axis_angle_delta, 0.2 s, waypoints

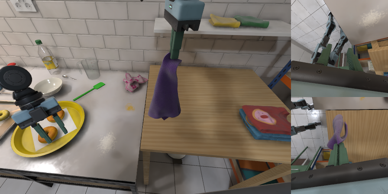R 475 -122 1232, 0 0 -100, 100 3 0, 2. L 404 274 991, -38 -28 -88, 60 -80 -1, 41. Base. Head -6 45. Camera 152 -10 1393, 71 -7 -70, -10 -99 0

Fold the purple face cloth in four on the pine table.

right position: 0.0 0.1 0.0; rotation: 0.33 -0.35 -0.88 0.5; gripper: 0.1
left position: 0.0 0.1 0.0; rotation: -0.69 -0.32 0.65 0.4
base: -0.5 -4.6 -4.3
